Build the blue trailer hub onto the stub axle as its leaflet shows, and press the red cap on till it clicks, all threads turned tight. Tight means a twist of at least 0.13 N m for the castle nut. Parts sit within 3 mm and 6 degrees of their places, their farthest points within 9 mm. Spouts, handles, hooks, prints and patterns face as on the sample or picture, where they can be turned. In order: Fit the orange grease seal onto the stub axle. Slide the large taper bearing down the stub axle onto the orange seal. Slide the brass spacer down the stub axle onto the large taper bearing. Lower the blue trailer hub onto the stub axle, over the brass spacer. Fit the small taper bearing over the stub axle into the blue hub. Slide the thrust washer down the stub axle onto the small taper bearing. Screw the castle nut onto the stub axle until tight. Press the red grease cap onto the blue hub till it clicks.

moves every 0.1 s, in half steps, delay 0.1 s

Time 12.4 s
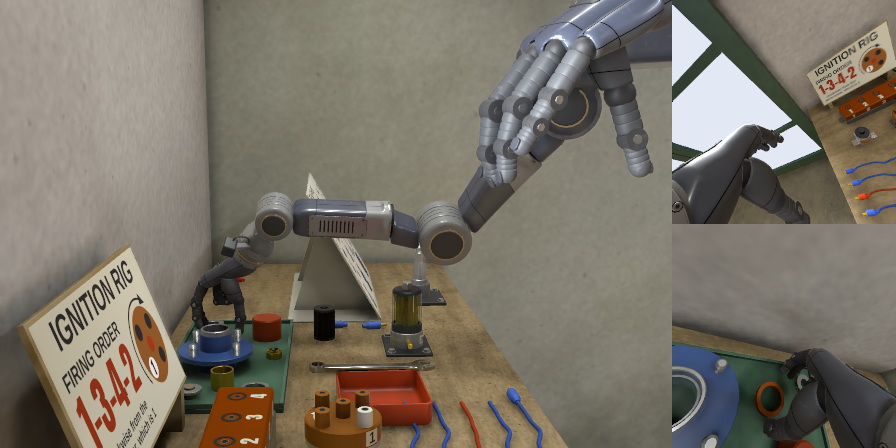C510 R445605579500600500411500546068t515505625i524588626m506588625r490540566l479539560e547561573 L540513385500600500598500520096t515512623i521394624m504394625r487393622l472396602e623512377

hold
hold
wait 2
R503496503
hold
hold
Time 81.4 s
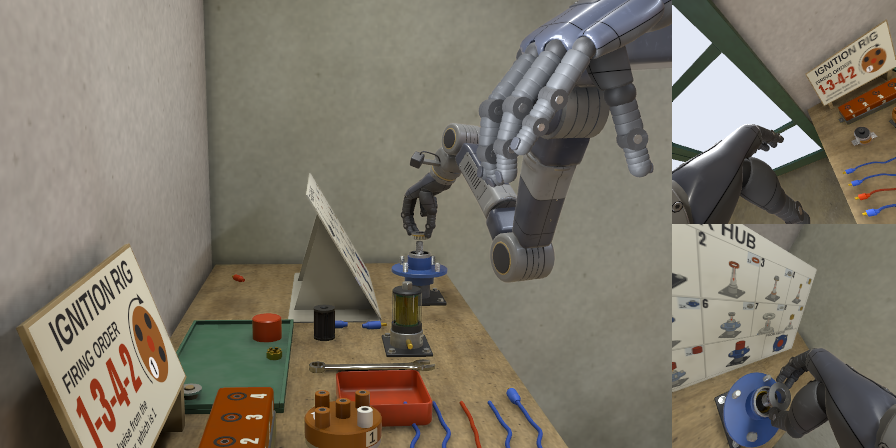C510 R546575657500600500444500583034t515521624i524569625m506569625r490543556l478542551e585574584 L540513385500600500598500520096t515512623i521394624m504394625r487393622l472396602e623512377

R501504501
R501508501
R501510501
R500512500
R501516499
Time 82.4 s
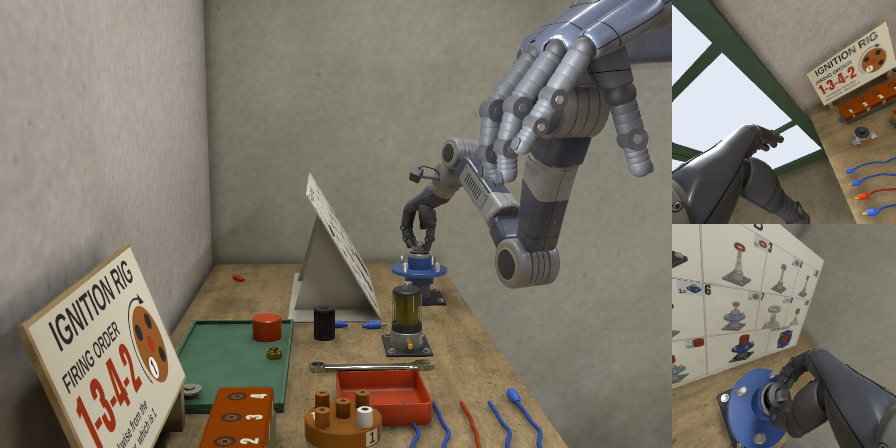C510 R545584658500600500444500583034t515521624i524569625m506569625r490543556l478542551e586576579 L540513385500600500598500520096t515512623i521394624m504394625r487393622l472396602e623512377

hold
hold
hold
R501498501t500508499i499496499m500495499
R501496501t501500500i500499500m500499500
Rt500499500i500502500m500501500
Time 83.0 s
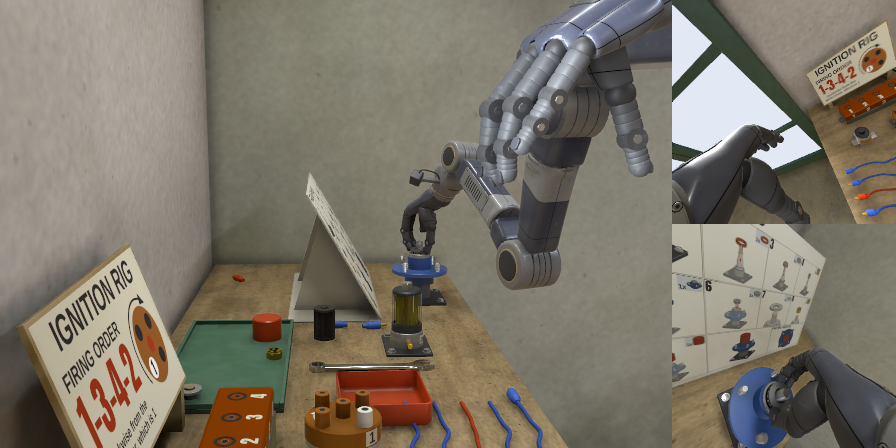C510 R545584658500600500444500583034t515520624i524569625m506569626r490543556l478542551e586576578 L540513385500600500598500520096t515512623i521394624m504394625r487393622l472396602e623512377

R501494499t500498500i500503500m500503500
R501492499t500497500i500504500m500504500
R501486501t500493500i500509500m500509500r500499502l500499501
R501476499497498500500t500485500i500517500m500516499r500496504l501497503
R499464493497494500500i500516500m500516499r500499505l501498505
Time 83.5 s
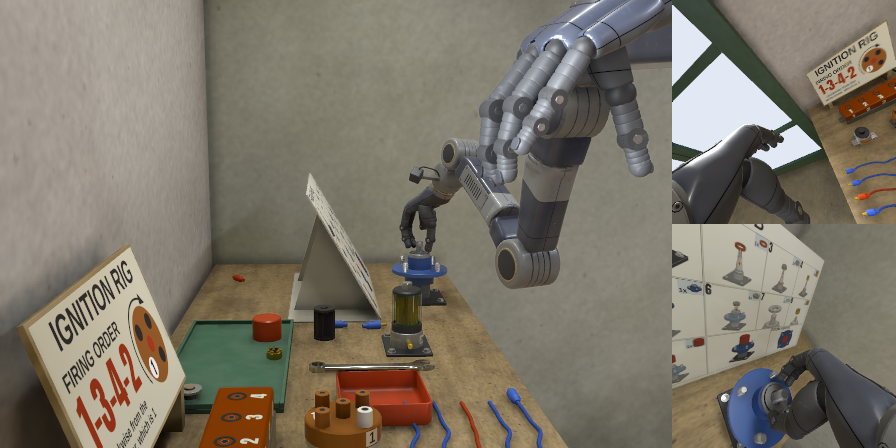C510 R545582657500600500444500583049t515514624i524577626m506577626r490542557l478541551e585575581 L540513385500600500598500520096t515512623i521394624m504394625r487393622l472396602e623512377

R492452472500490500500t500492500r500499503
R482448447500488500500m500504500r500501504l500500502
R472458423500488500500r500501503l500500503
R467472406500488500500r500501503
R464484398500488500500r500500502
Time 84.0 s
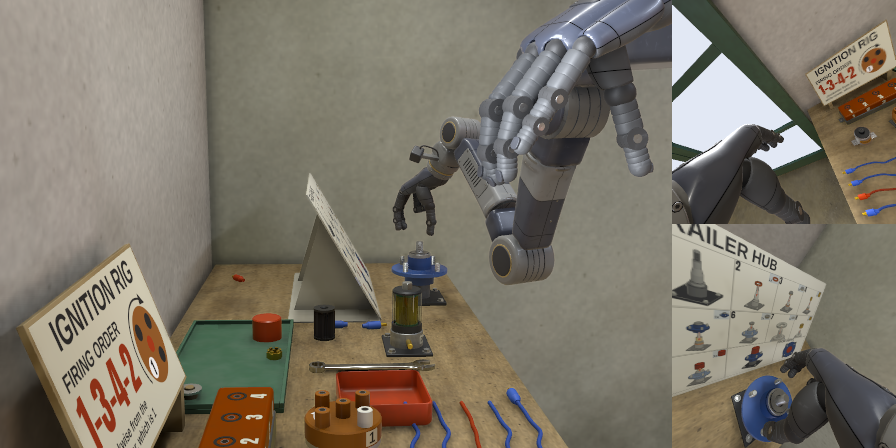C510 R541571647500600500437500577073t515503624i524590626m506591625r490541563l478539556e584575581 L540513385500600500598500520096t515512623i521394624m504394625r487393622l472396602e623512377

R464490398499488501500l500500502
R464492398497488500500r500499501
R464494398499488499500e509508472
R463496399500488500500r500499501
R461496401499488501500
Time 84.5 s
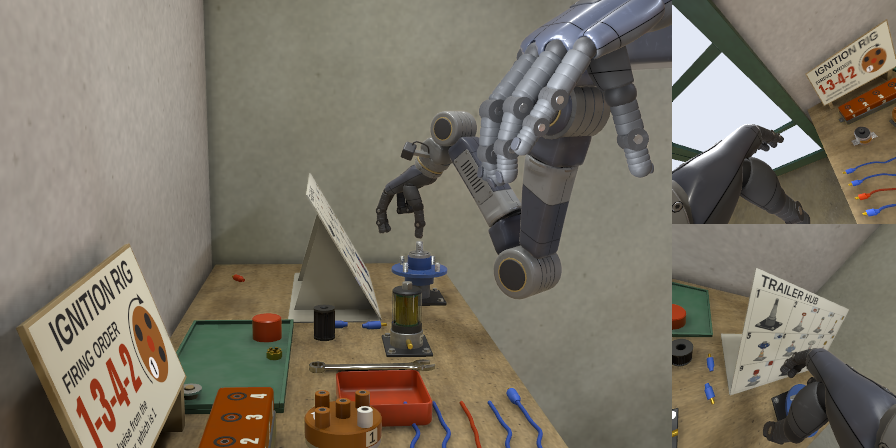C510 R530568616500600501428500569073t515503624i524590626m506591625r490541565l478539560e585578570 L540513385500600500598500520096t515512623i521394624m504394625r487393622l472396602e623512377

R457498402497486500500
R454502402497486500500
R450504403500488500500
R447506406500488500500
R443508410499488501500
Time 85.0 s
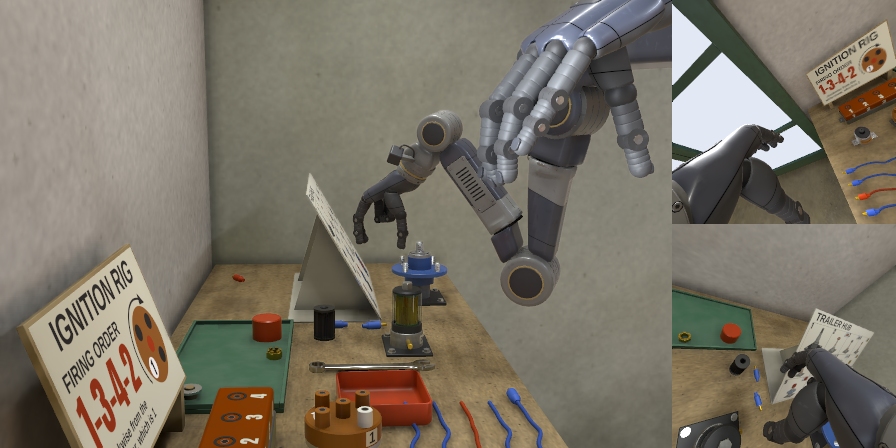C510 R517568588500600501420500560073t515503624i524590626m506591625r490540566l478539560e583579567 L540513385500600500598500520096t515512623i521394624m504394625r487393622l472396602e623512377

R440512413499488501500
R439516415500488500500
R436518417499488501500e457488511
R430520420499488501500e455486511
R429522424499488501500
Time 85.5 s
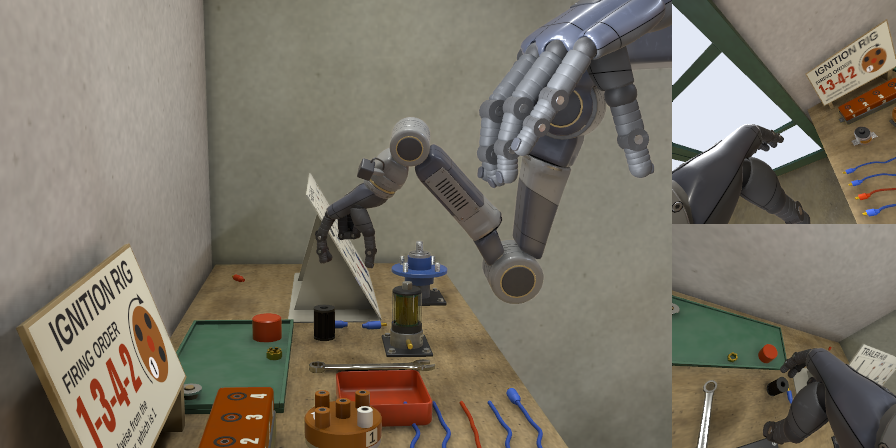C510 R499572564500600500414500551073t515503624i524590626m506591625r490540566l478539560e572576568 L540513385500600500598500520096t515512623i521394624m504394625r487393622l472396602e623512377

R427524426499486501500
R426528430499486501500
R421530434499488501500
R420532436499488501500
R420532438499488501500
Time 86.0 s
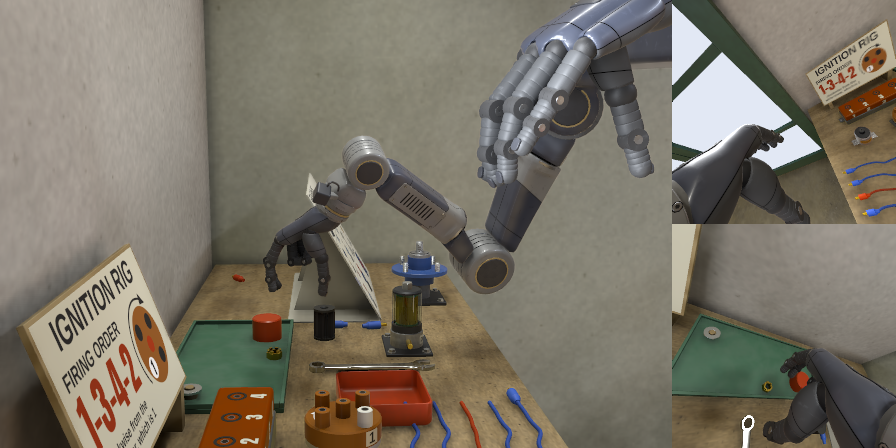C510 R478580544500600500408500540073t515503624i524590626m506591625r490540566l478539560e558570566 L540513385500600500598500520096t515512623i521394624m504394625r487393622l472396602e623512377

R419532440499488501500
R419532440499488501500
R419534440499488501500e442460475
R420538441499488501500e444456471
R423540444499488501500
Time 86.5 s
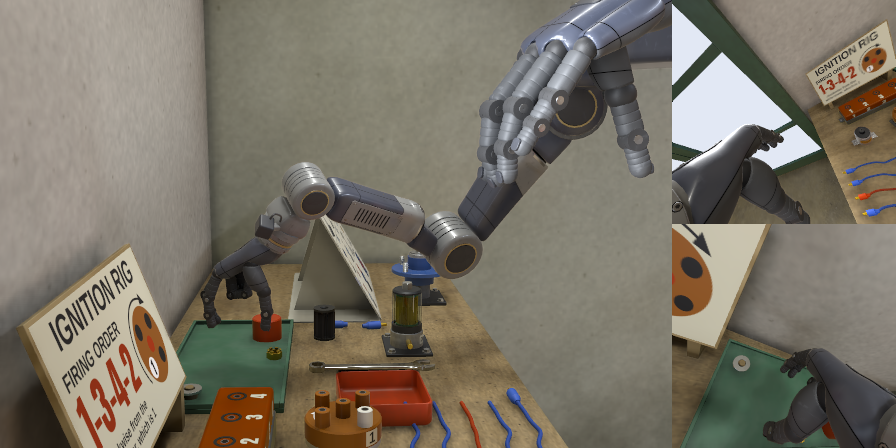C510 R458588528501600500405501530073t515503624i524590626m506591625r490540566l478539560e546563561 L540513385500600500598500520096t515512623i521394624m504394625r487393622l472396602e623512377

R437544453499486501500
R452546466500488503500
R475538483499490504500
R490528496497492503500
R499516504
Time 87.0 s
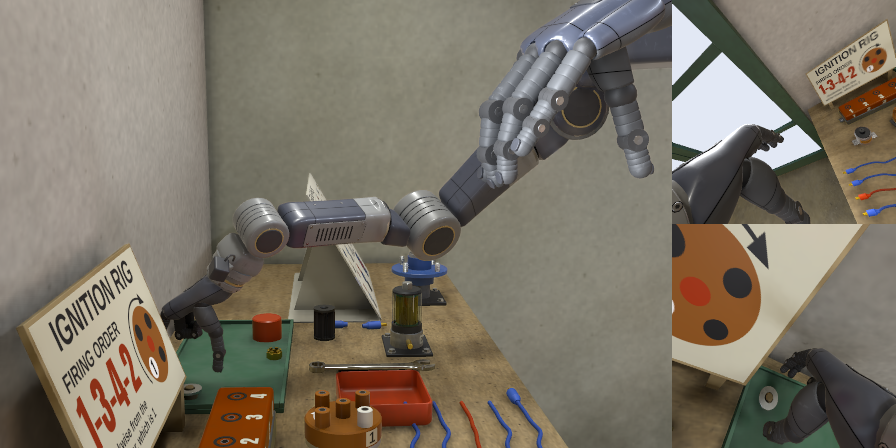C510 R442601516500600500402500519073t515503624i524590626m506591625r490540566l478539560e536554552 L540513385500600500598500520096t515512623i521394624m504394625r487393622l472396602e623512377

hold
hold
hold
R503516503t500509500i500493500m500492500
R501530504t500513500i500489500m500488500
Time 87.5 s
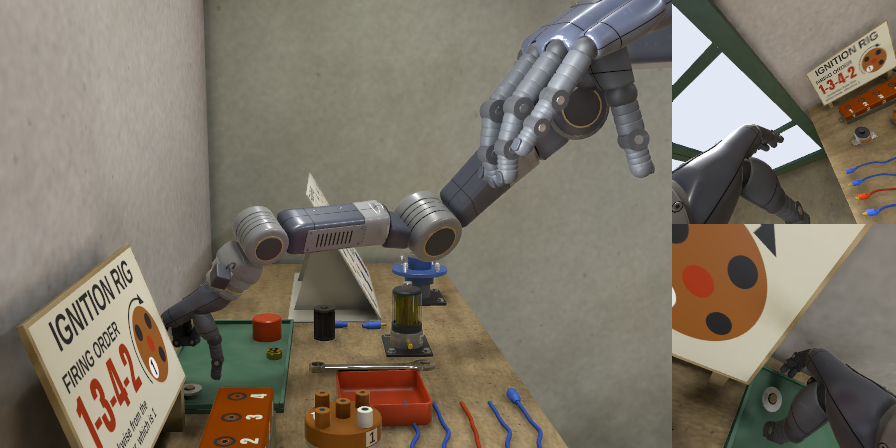C510 R442603516500600500402500518069t515505624i524589626m506589625r490540566l478539560e537554552 L540513385500600500598500520096t515512623i521394624m504394625r487393622l472396602e623512377

R503530503t500512500i500489500m500488500
R503520503t500511500i500489500m500488500
R503510503t500510500i500488500m500488500
Rt500509500i500493500m500495500
Rt500502500i500494500m500495500
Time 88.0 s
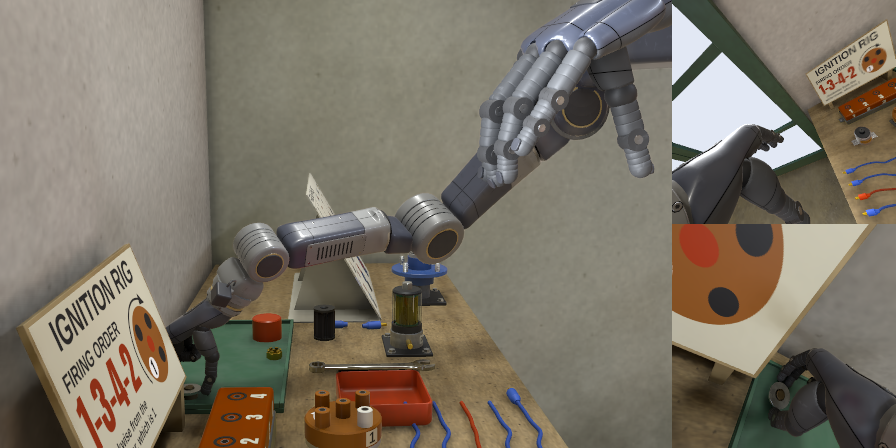C510 R442609516500600500402500518035t515521624i524571626m506571625r490540566l478539560e537555551 L540513385500600500598500520096t515512623i521394624m504394625r487393622l472396602e623512377

Ri500498499m500498499
Rt501508498i499495498m500495498r500500498l501500498
Rt502516496i499493498m500493497r500500497
Rt502517496r500500497l501500497
Rt501517496i499491498m500492498r500500497
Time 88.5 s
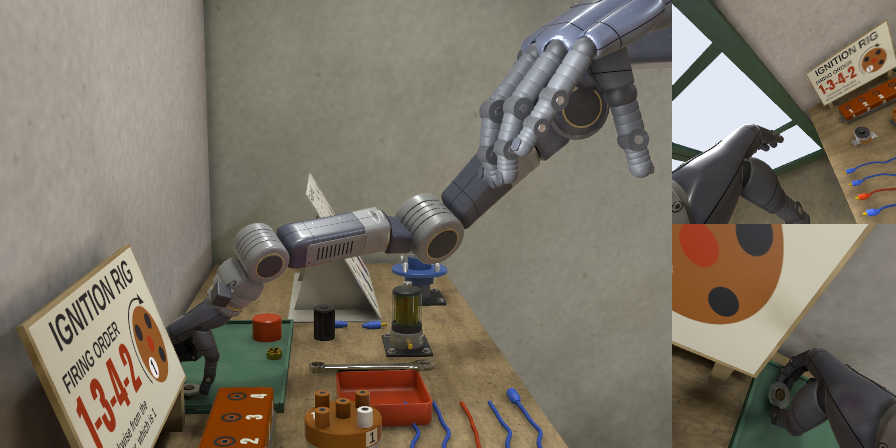C510 R442609516500600500402500518031t515523624i524569625m506569625r490540563l479539557e537555551 L540513385500600500598500520096t515512623i521394624m504394625r487393622l472396602e623512377

Rt501516496r500500497l501500498
Rr500500497l501500498
Rr500500497l500500498
hold
R501496501r500501497l500500498
R501482501500502500500
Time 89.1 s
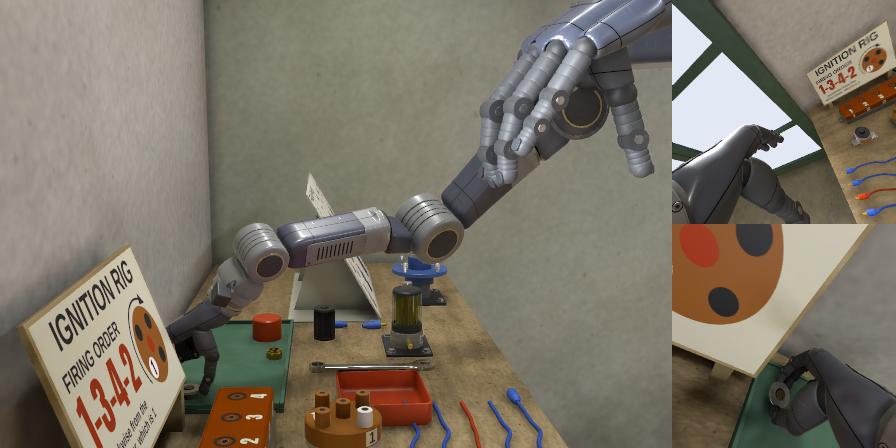C510 R442609516500600500402500518031t515523624i524569625m506569625r490540559l479539554e537555551 L540513385500600500598500520096t515512623i521394624m504394625r487393622l472396602e623512377

R503462503500506500500
R511440511500510500500r499501499l500501499
R521426524500510500500
R542430546500512500500
R559442566500512500500r500501499l500501499e529530547
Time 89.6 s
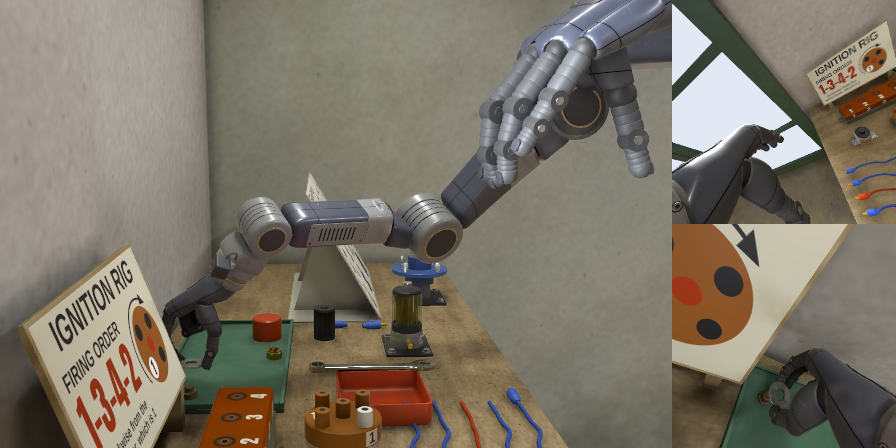C510 R445595519499600500403499525031t515523624i524569625m506569625r490541557l478540552e539557556 L540513385500600500598500520096t515512623i521394624m504394625r487393622l472396602e623512377

R570456577501512499500
R573468580500512497500
R574476581500512497500
R576478583501512499500
R576478583500512500500
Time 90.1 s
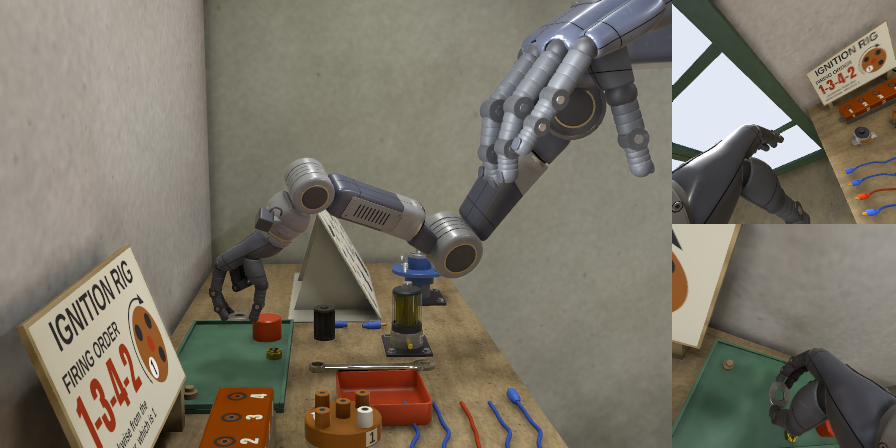C510 R464585540499600500407500536031t515523624i524569625m506569625r490542556l478541551e553567567 L540513385500600500598500520096t515512623i521394624m504394625r487393622l472396602e623512377

R576480583500512500500
R576480583500512497500
R576480583500512497500
R574480584501512499500e552518510
R574480584501512499500e551516509
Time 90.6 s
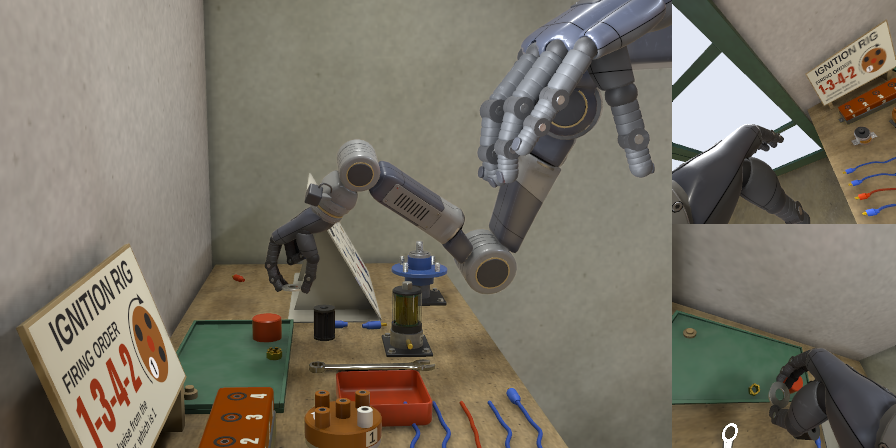C510 R484579562499600500412500547031t515523624i524569625m506569625r490542556l478541551e569575570 L540513385500600500598500520096t515512623i521394624m504394625r487393622l472396602e623512377

R574480581501512499500
R574480581499512499500
R573482583499512499500
R570482586501512499500
R568484587501512499500
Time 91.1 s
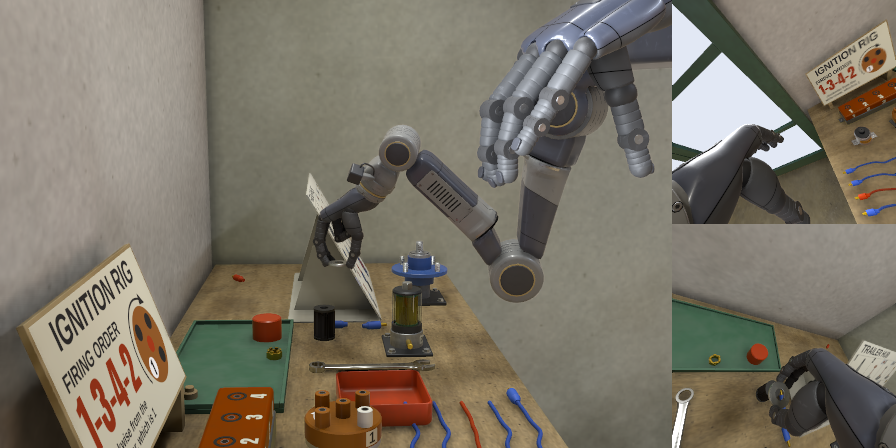C510 R504573584499600499418500557031t515523624i524569625m506569625r490542556l478541551e581578569 L540513385500600500598500520096t515512623i521394624m504394625r487393622l472396602e623512377

R567486588500512500500
R564488591500512500500
R563490593501512499500
R560492595501514499500t500516496r500501500
R558494597500514500500
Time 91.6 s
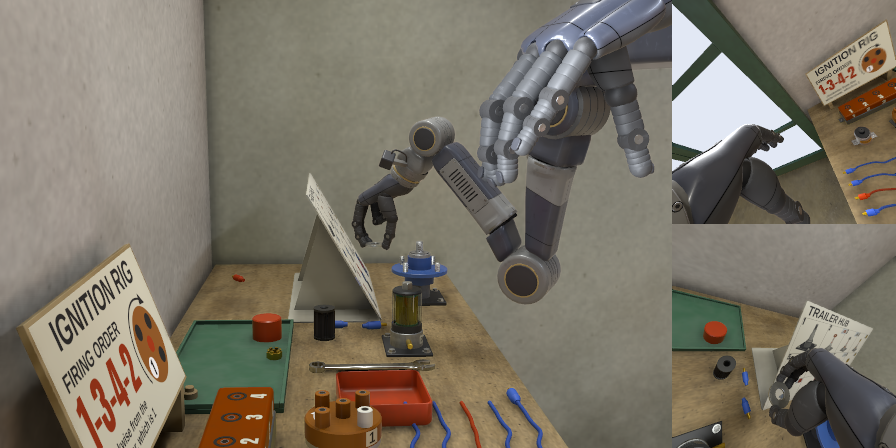C510 R520570606500600500424500565031t515523624i524569625m506569625r490542556l478541551e584578569 L540513385500600500598500520096t515512623i521394624m504394625r487393622l472396602e623512377

R554496598500512500500e504494530
R551500598500512500500
R549500601501512499500
R549502601501512499500
R549504601500512500500
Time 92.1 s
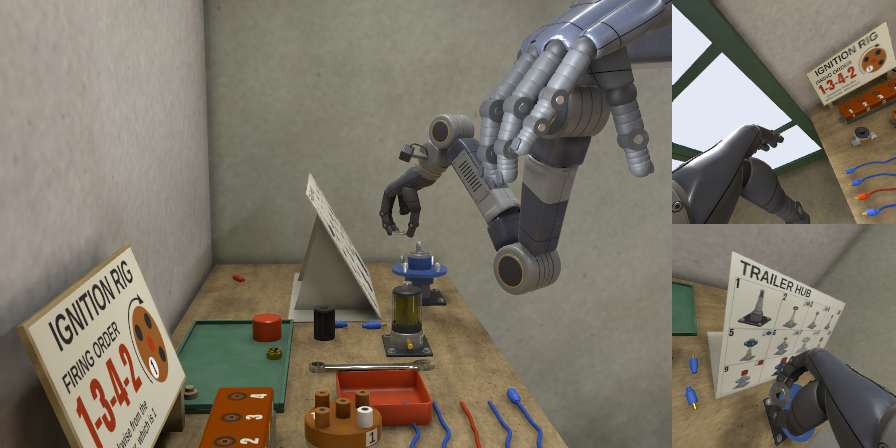C510 R535570635500600500433500574031t514523624i524569625m506569625r490543556l478541551e585576579 L540513385500600500598500520096t515512623i521394624m504394625r487393622l472396602e623512377

R546508598500514500500
R539518582501514501500
R531528563503512500500
R518530536501510499500
R508526514500508500500
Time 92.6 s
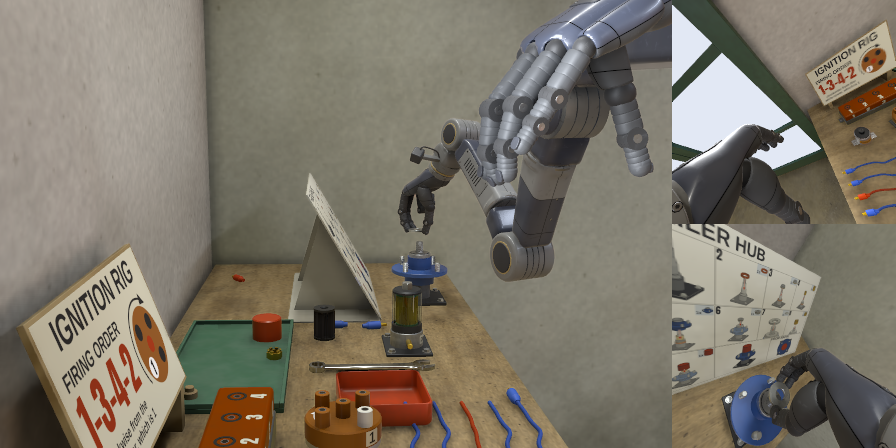C510 R545574656500600499441500581031t514523624i524569625m506569625r490543556l478541551e585574585 L540513385500600500598500520096t515512623i521394624m504394625r487393622l472396602e623512377

R503516503
R501504499503502500500
hold
Rt502516496m500491497
hold
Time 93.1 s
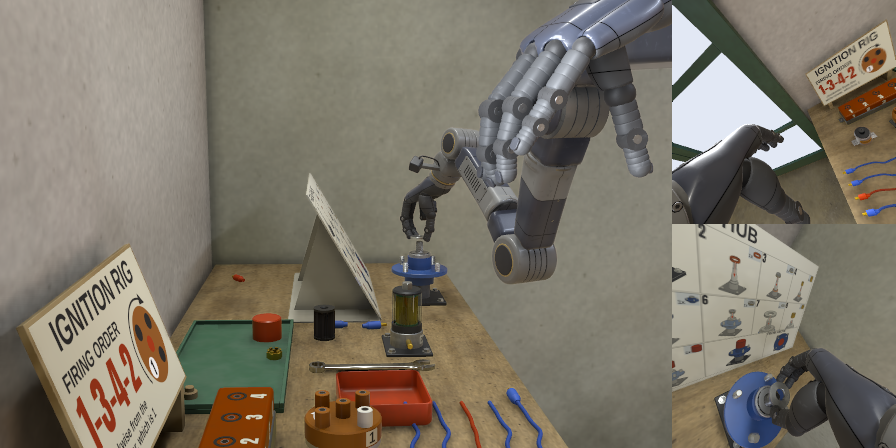C510 R546577658500600500444500583031t514523624i524569625m506569625r490543556l478541551e585574583 L540513385500600500598500520096t515512623i521394624m504394625r487393622l472396602e623512377

R503502500
R504506499
R504508499499500501500
R503508500
R503508500
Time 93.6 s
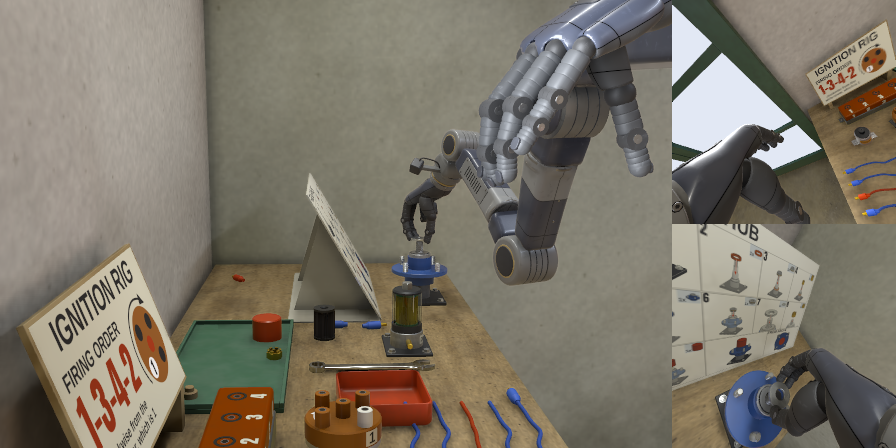C510 R546579657500600500444500583031t514523624i524569625m506569625r490543556l478541551e586575581 L540513385500600500598500520096t515512623i521394624m504394625r487393622l472396602e623512377

R503508500
R501510501
R501512501
R501514499
R501516499
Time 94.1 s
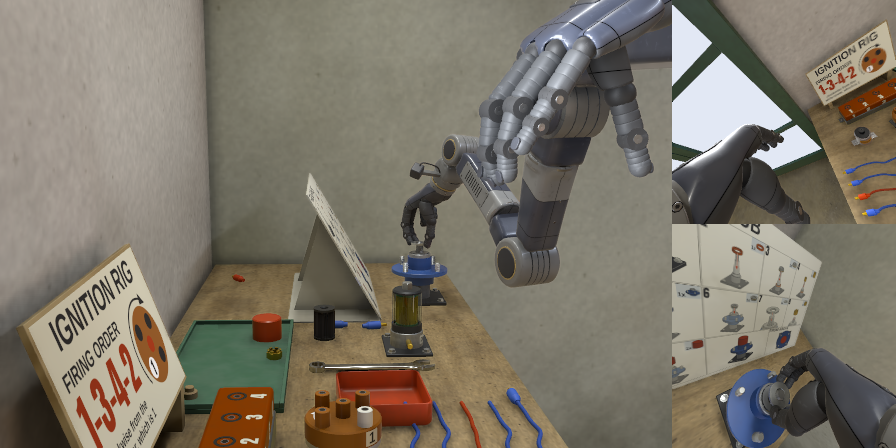C510 R546582657500600500444500583031t514523624i524569625m506569625r490543556l478541551e586576580 L540513385500600500598500520096t515512623i521394624m504394625r487393622l472396602e623512377

R501512501
R501508501
hold
Rt503516497
hold
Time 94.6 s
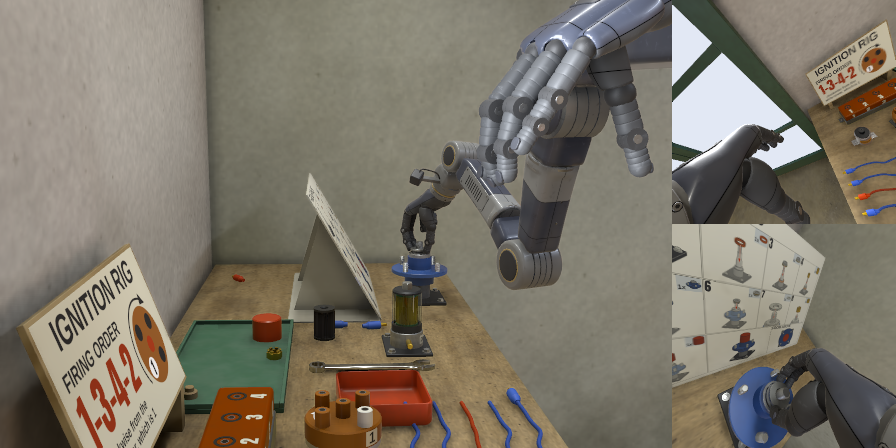C510 R546584657500600500444500583031t514523624i524569625m506569625r490543556l478541551e587576579 L540513385500600500598500520096t515512623i521394624m504394625r487393622l472396602e623512377

hold
hold
Rt501509498i499495499m500495498
R501496499t500501500i500499500m500499500
R503494500t500499500i500501500m500501500
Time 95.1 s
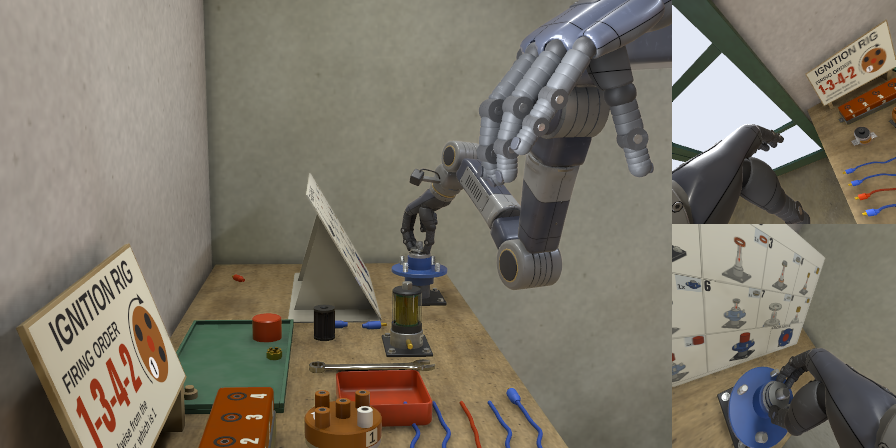C510 R546584657500600500444500583033t516522624i524569625m506569625r490543556l478541551e587576579 L540513385500600500598500520096t515512623i521394624m504394625r487393622l472396602e623512377

R503494500t500498500i500503500m500503500
R503492500t500497500i500504500m500504500
R500488500t500493500i500507500m500508500r500499502l500499501
R501478499500502500500t500490500i500511500m500512500r500497503l500499503
R499466493500504500500r500498506e500494517
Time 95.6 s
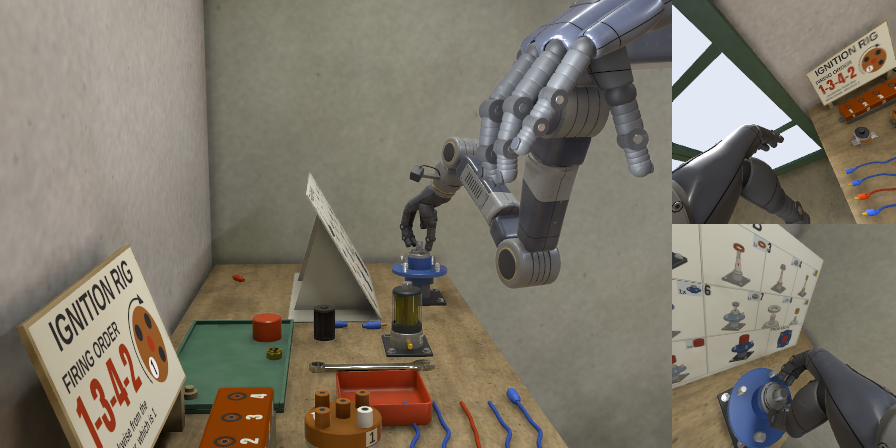C510 R546581657500600500445500583049t515514625i524578625m506578625r490541558l478540552e586575580 L540513385500600500598500520096t515512623i521394624m504394625r487393622l472396602e623512377

R492456472500506500500r500499504l501499505
R484452449500506500500r500500503l501499504
R474462425500506500500r500500502l500500503
R470474409499508499500r500500502l500500502
R467486404499508499500r500500502
